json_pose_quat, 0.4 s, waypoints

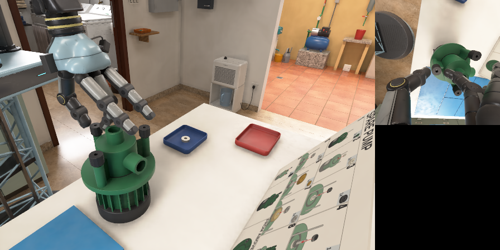R 558 -65 214, 12 0 -99, 99 -4 12, 31, tips 0 -28 176, 30 124 157, 0 25 178, -30 123 159. Base. Camera 896 -412 467, -29 81 -51, 94 35 3
{"arm": {"position": [0.558, -0.065, 0.214], "rotation": [0.042, 0.721, 0.690, 0.044], "gripper": 0.031, "thumb": [0.000, -0.028, 0.176], "index": [0.030, 0.124, 0.157], "middle": [0.000, 0.025, 0.178], "ring": [-0.030, 0.123, 0.159]}, "base": [0.000, 0.000, 0.000]}

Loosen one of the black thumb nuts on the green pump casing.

{"arm": {"position": [0.558, -0.063, 0.214], "rotation": [0.055, 0.893, 0.445, 0.026], "gripper": 0.030, "thumb": [0.000, -0.029, 0.176], "index": [0.030, 0.124, 0.158], "ring": [-0.030, 0.125, 0.157]}, "base": [0.000, 0.000, -0.001]}
